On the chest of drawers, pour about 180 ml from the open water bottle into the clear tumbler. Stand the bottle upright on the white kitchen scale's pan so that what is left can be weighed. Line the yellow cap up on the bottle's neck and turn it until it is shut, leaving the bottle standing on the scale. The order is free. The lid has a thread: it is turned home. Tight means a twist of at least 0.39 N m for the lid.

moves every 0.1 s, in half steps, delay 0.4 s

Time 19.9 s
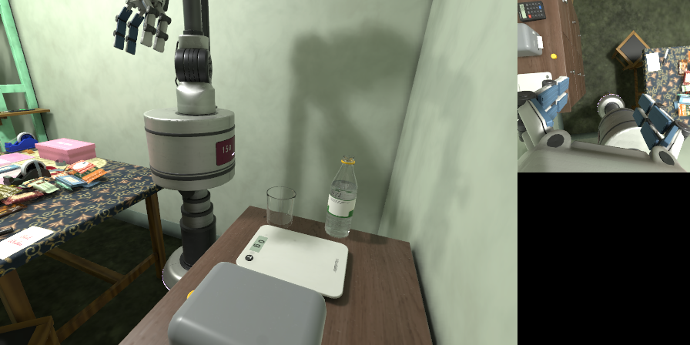C522 R431490409482595475423502563120e441408504

hold
R506504502
R514510503500498502500
R532520506500496504500
R553532509500494506500
R575548512498492506500
R593558515496488508500
R603564514494486508500
R609568514492484506500
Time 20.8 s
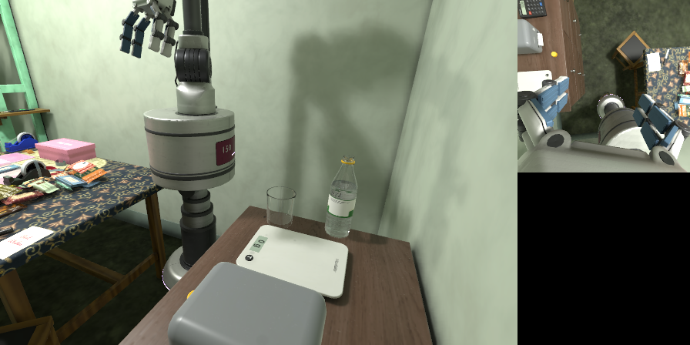C522 R438494410479595475421499561120e440408504

R611568512490484507500
R611568510488484507500
R613568508486482505500
R613568508484482503500
R611568506480482503500
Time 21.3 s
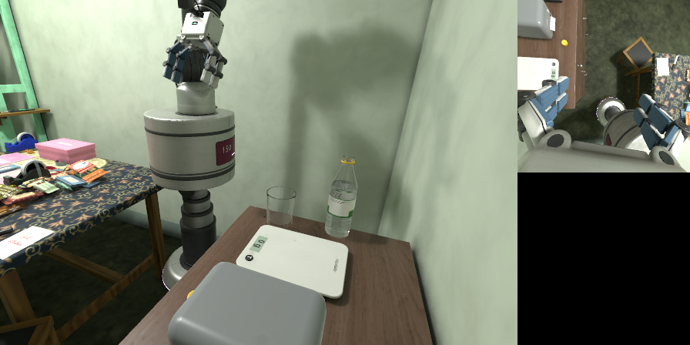C522 R464510413475591466414496552120e443408494

R610568504478480503500
R614566501476480503500
R614566499474480503500
R612566498472480504500
R614566495468478504500
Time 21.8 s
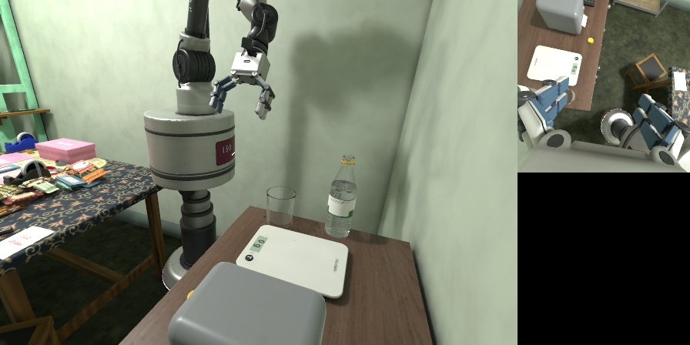C522 R490526415476584451408497540120e459411483

R614566493466478504500
R614566493464478504500
R614564493464478504500
R612562492462478504500
R602558492464480504500
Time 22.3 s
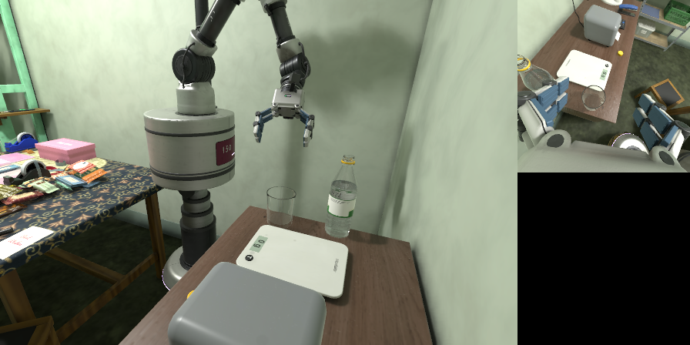C522 R522545415484565426402501521120e497431477

R586548493468484504500
R562534492476488501500
R538522494484490501500
R520510495490494501500
hold
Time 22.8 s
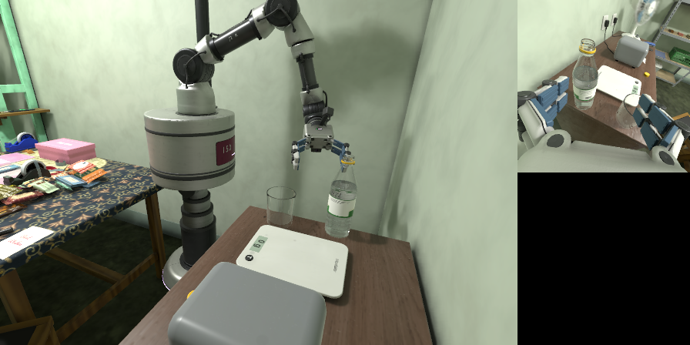C522 R548560414495541409400501505120e517455480

R502500500
hold
R500500498500500500462
R500504494
R501510486
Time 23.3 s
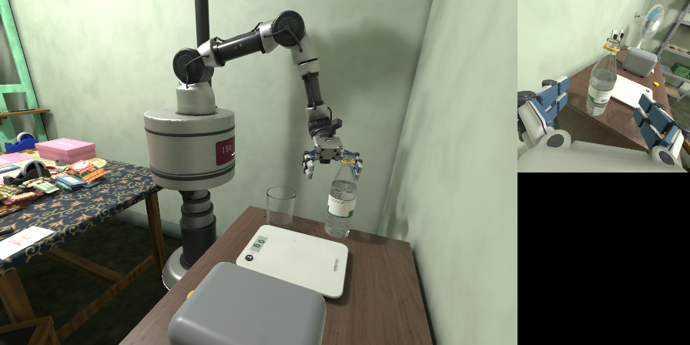C522 R555564414500531405400500500120e523468481

R502520472
R504530458
R503534450
R501530452
R500524458
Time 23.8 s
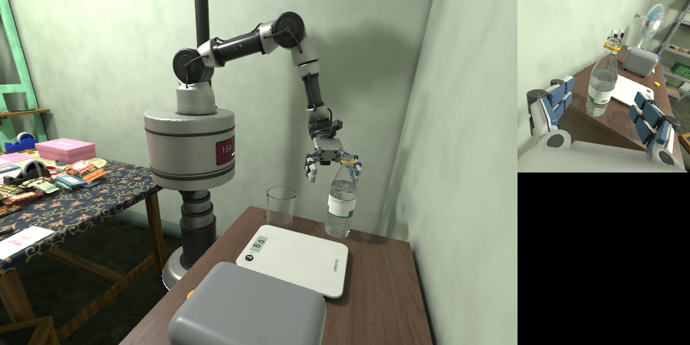C522 R555565412500531405400500500103e524469480

R500520462
R500516466
R500512472
R501506484
R500504494
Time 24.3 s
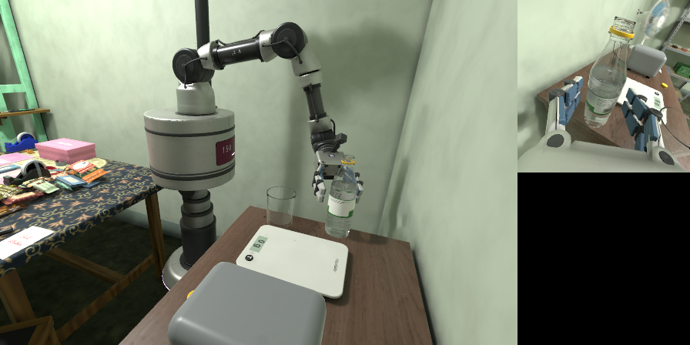C522 R556572400500531405400500500082e524477472

hold
hold
R500498500500500500463
hold
R498500500
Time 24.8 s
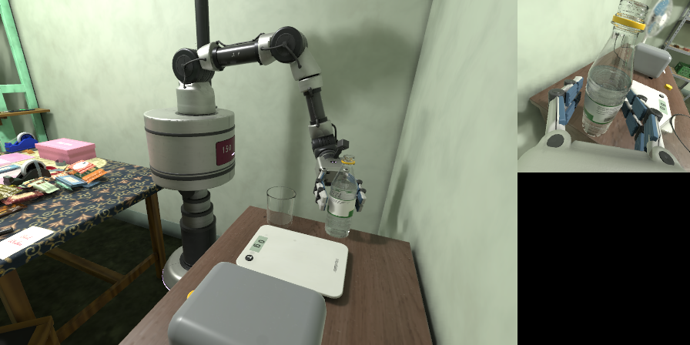C522 R556575395500531405400500500082e523481468

hold
hold
R500500500
hold
hold
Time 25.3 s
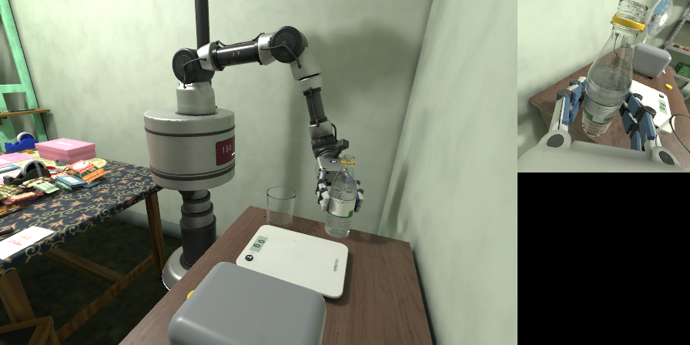C522 R556575395500531405400500500065e523481468

hold
hold
R500490500
R500476500
R500452500
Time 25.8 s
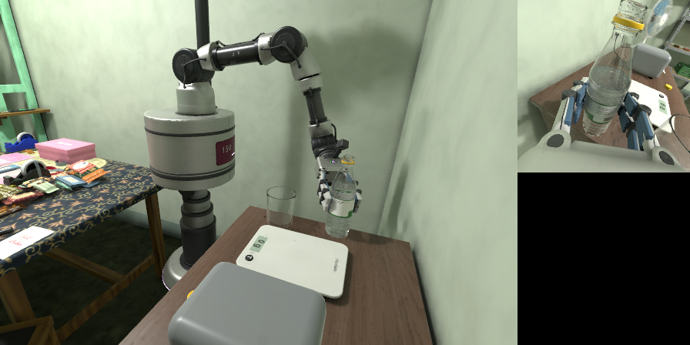C522 R556575395500531405400500500059e523481468

R500432500500500500500
R500416500
R500410500
R500410500
R500408500
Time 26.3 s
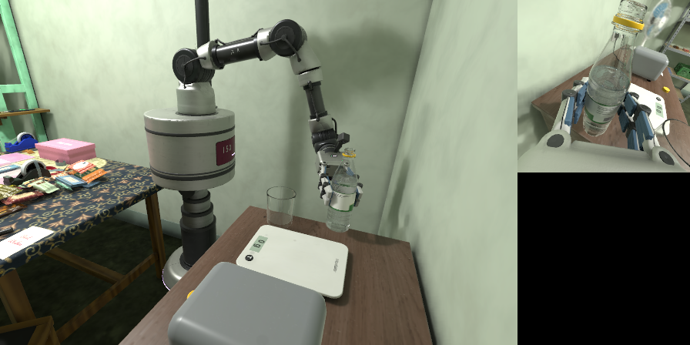C522 R556568395500531405400500500059e522476468

R498410500
R492414500500500502500
R470428506499500510500
R441448511499502518500
R415482515499502524500
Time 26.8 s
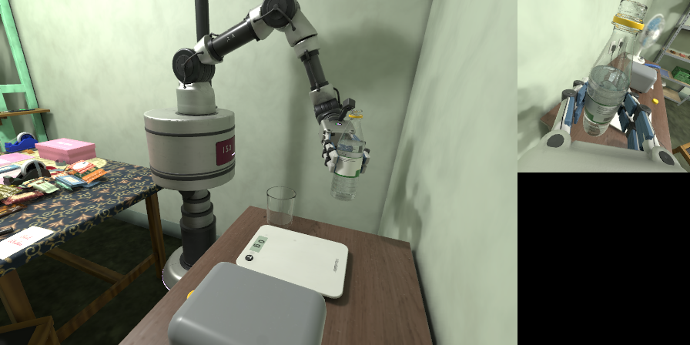C522 R556545395500531405400500500059e516457471

R403508516500500530500
R397524518498500532500
R397524518498502532500
R397524518500502532500
R397524518500502532500
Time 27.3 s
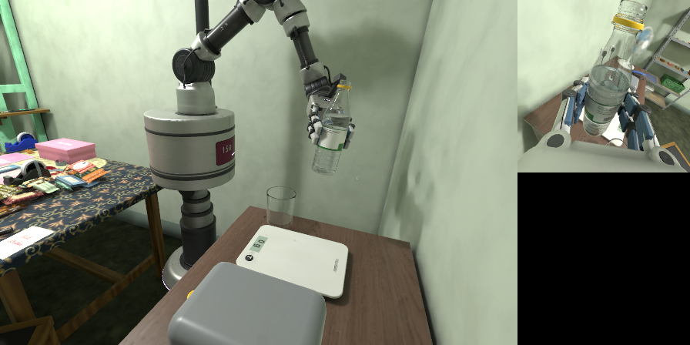C522 R542533397496531405401486500059e507442473

R397526518500502532500
R399530518500502534500
R411540515500502536500
R423550514500502536500
R438560510500502538500
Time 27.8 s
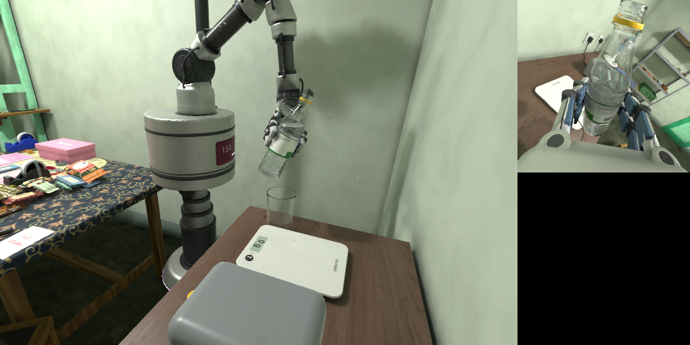C522 R512540402487528405410456500059e505442470

R452568507500500538500
R464574504500500536500
R474576503502500534500
R480570501502500532500
R484560501502500528500
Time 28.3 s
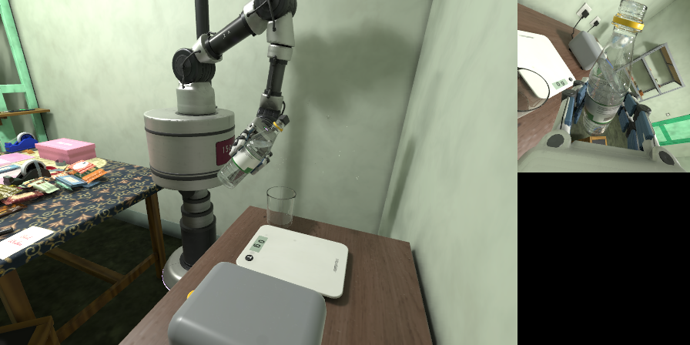C522 R494554405478521405430429500059e513459463

R490542501501500520500
R494524502501500512500
R496510502
hold
hold
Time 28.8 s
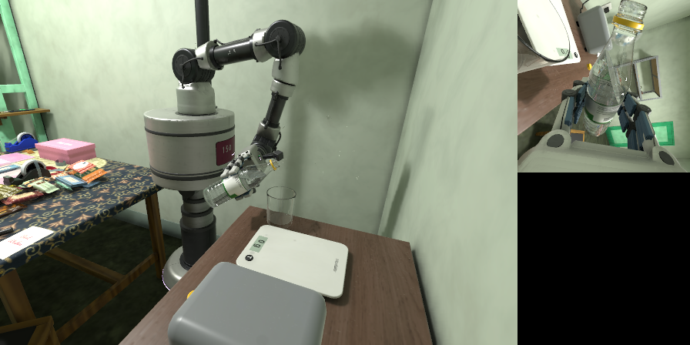C522 R489570405473515405450413500059e519478460

R498504500499500510500
R494510500499500520500
R492512500499500524500
R494508500501500524500
R494500500501500524500
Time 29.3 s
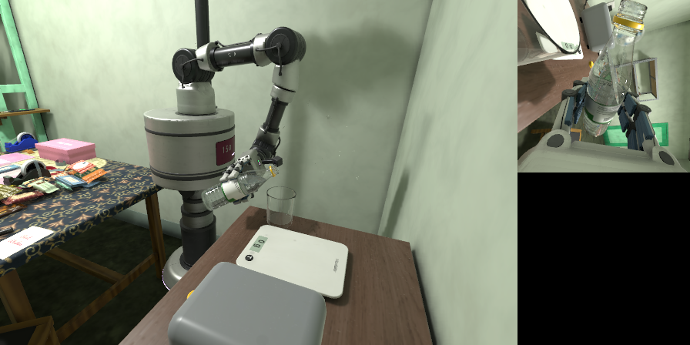C522 R488572405473515405453412500059e520482460

R496490500499500522500
R496486500499500522500
R498484500499500520500
R498488500501500514500
R498490500501500510500
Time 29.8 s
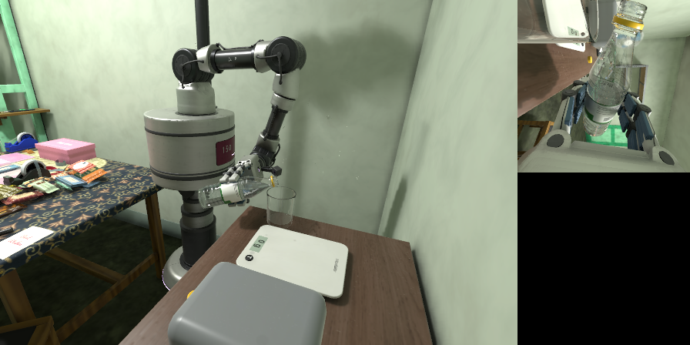C522 R486574405470509405473404500059e520488459

R498494502498500508500
R500494502498500506500
R502496500500500504500
R500496500500500504500
hold
